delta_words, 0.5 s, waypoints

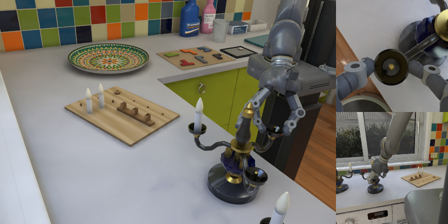R 333 447 712, -10 82 -56, -99 -6 9, 46, tips 0 -36 176, 30 94 176, 0 33 177, -30 94 177. Camera 609, 3 50 86, 100 -5 0

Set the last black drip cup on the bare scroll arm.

R right 0 open 7t500496500i500500500m500504500r500500500
